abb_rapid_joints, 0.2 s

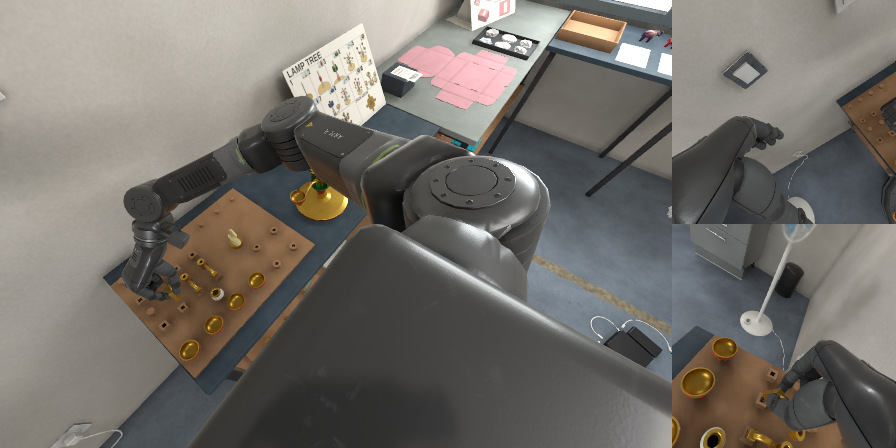R joints 70 23 -96 71 113 -50 -50, 455 -12 103, -17 1 -99, 6 100 0, 0, tips 23 38 123, 16 57 125, 7 45 63, -10 43 56, -22 42 51. L joints 101 44 -57 94 83 -115 46, 445 244 540, -26 0 -97, -97 0 26, 96, tips 15 12 123, 21 -106 124, 4 -106 125, -13 -107 122, -28 -104 102. Torso joints 382. Base. Head -55 57. Camera 34 -55 701, 31 -45 -84, -82 -58 0
T_ROB_R: MoveAbsJ [70.0,22.7,-95.8,70.8,112.9,-49.9,-50.4], vmax, fine, tool0;
T_ROB_R: g_MoveTo 0.0;
T_ROB_R: Set_thumb [22.7,38.4,123.3];
T_ROB_R: Set_index [15.8,56.6,125.2];
T_ROB_R: Set_middle [6.8,45.1,63.0];
T_ROB_R: Set_ring [-10.0,43.4,55.5];
T_ROB_R: Set_little [-22.0,41.7,50.7];
T_ROB_L: MoveAbsJ [101.2,44.4,-57.1,93.9,83.3,-115.4,45.8], vmax, fine, tool0;
T_ROB_L: g_MoveTo 96.0;
T_ROB_L: Set_thumb [15.0,12.0,123.1];
T_ROB_L: Set_index [21.1,-105.6,124.2];
T_ROB_L: Set_middle [4.0,-106.2,125.3];
T_ROB_L: Set_ring [-12.6,-106.9,121.5];
T_ROB_L: Set_little [-28.1,-104.4,102.2];
Set_torso [382.3];
Set_base [0.0,0.0,0.0];
Set_head [-54.9,57.0];

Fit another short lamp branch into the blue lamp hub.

T_ROB_R: MoveAbsJ [72.0,32.1,-96.0,80.2,110.4,-46.8,-42.2], vmax, fine, tool0;
T_ROB_R: Set_thumb [19.0,54.2,117.4];
T_ROB_R: Set_index [18.8,38.4,117.7];
T_ROB_R: Set_ring [-10.1,43.7,55.4];
T_ROB_R: Set_little [-21.4,41.3,50.9];
T_ROB_L: MoveAbsJ [101.2,44.4,-57.1,94.0,83.4,-115.5,45.9], vmax, fine, tool0;
Set_base [-0.1,0.0,0.0];
